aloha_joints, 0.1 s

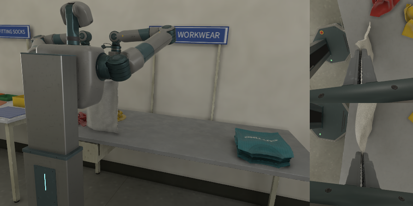R joints 119 24 -93 122 -63 84 4, 424 -46 1223, 0 0 -100, 100 3 0, 4. L joints 110 44 -82 129 114 -97 -5, 429 184 1223, 0 0 -100, 100 -5 0, 4. Torso joints 795. Base. Camera -874 -691 1375, 94 26 -22, 28 -96 5
[1.912, 0.767, -1.427, 2.254, 1.997, -1.701, -0.087, 0.03, 2.071, 0.424, -1.616, 2.137, -1.102, 1.466, 0.078, 0.03, 0.795, 0.000, 0.000, 0.000]

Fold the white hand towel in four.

[1.981, 0.677, -1.405, 2.191, 2.074, -1.713, -0.005, 0.02, 2.130, 0.506, -1.588, 2.128, -1.024, 1.530, 0.037, 0.02, 0.796, 0.000, 0.000, 0.001]
